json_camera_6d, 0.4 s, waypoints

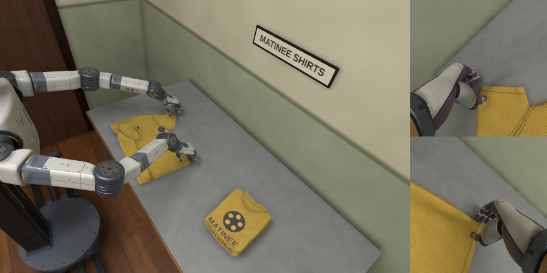R -103 110 1281, -8 70 71, 85 -32 41, 37, tips 15 21 124, 21 72 125, 4 73 125, -12 73 122, -27 75 109. L -191 -142 1512, -6 71 71, -85 33 -40, 37, tips 15 -21 124, 21 -73 125, 4 -73 125, -13 -73 122, -28 -75 109. Base. Camera 1026, 8 -70 -71
{"right": {"position": [-0.103, 0.110, 1.281], "rotation": [-0.515, -0.642, 0.567, 0.853, -0.320, 0.412], "gripper": 0.037, "thumb": [0.015, 0.021, 0.124], "index": [0.021, 0.072, 0.125], "middle": [0.004, 0.073, 0.125], "ring": [-0.012, 0.073, 0.122], "little": [-0.027, 0.075, 0.109]}, "left": {"position": [-0.191, -0.142, 1.512], "rotation": [0.516, 0.629, -0.582, -0.854, 0.326, -0.405], "gripper": 0.037, "thumb": [0.015, -0.021, 0.124], "index": [0.021, -0.073, 0.125], "middle": [0.004, -0.073, 0.125], "ring": [-0.013, -0.073, 0.122], "little": [-0.028, -0.075, 0.109]}, "base": [0.000, 0.000, 0.000]}

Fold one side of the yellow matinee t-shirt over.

{"right": {"position": [-0.104, 0.123, 1.290], "rotation": [-0.509, -0.639, 0.577, 0.857, -0.312, 0.410], "gripper": 0.036, "thumb": [0.015, 0.021, 0.124], "index": [0.021, 0.073, 0.125], "middle": [0.004, 0.073, 0.125], "ring": [-0.013, 0.073, 0.122], "little": [-0.027, 0.075, 0.109]}, "left": {"position": [-0.196, -0.127, 1.525], "rotation": [0.515, 0.636, -0.574, -0.853, 0.318, -0.413], "gripper": 0.037, "thumb": [0.015, -0.021, 0.124], "index": [0.021, -0.072, 0.125], "middle": [0.004, -0.072, 0.125], "ring": [-0.013, -0.073, 0.122], "little": [-0.028, -0.075, 0.109]}, "base": [0.000, 0.000, 0.000]}
